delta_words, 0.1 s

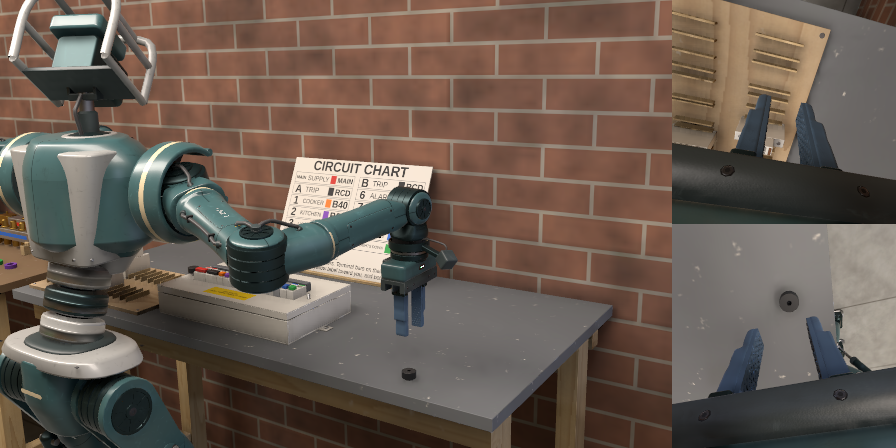R 112 478 1271, 0 100 1, -58 1 -81, 42. L -616 427 2007, 0 100 0, 58 1 81, 26. Base. Camera 569, -1 23 97, 100 3 0

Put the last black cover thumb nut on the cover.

R right 5 down 33 near 5 tipaway 0 L right 0 B500500500
